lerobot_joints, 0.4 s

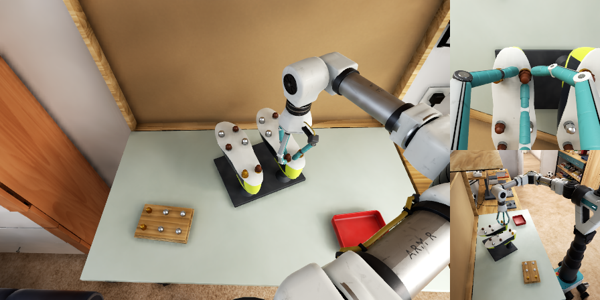R joints 86 76 -88 91 -92 86 125, 487 -447 182, 0 0 -100, 34 94 0, 23, tips 0 -18 199, 15 9 200, -16 9 199. Torso joints 383. Camera 39 -208 852, 61 -6 -79, -19 -98 -7
{"j1.pos": 85.6, "j2.pos": 76.0, "j3.pos": -88.3, "j4.pos": 91.3, "j5.pos": -91.8, "j6.pos": 86.2, "j7.pos": 125.3, "grip.pos": 13, "thumb_x.pos": 0.0, "thumb_y.pos": -18.0, "thumb_z.pos": 199.4, "index_x.pos": 15.3, "index_y.pos": 8.9, "index_z.pos": 199.6, "middle_x.pos": -15.7, "middle_y.pos": 8.8, "middle_z.pos": 199.4, "t1.pos": 382.9}

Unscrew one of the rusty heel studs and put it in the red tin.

{"j1.pos": 85.1, "j2.pos": 75.9, "j3.pos": -87.7, "j4.pos": 91.1, "j5.pos": -91.8, "j6.pos": 86.3, "j7.pos": 144.1, "grip.pos": 0, "thumb_x.pos": 0.0, "thumb_y.pos": -11.0, "thumb_z.pos": 199.4, "index_x.pos": 9.4, "index_y.pos": 5.1, "index_z.pos": 199.6, "middle_x.pos": -9.2, "middle_y.pos": 5.1, "middle_z.pos": 199.5, "t1.pos": 383.0}
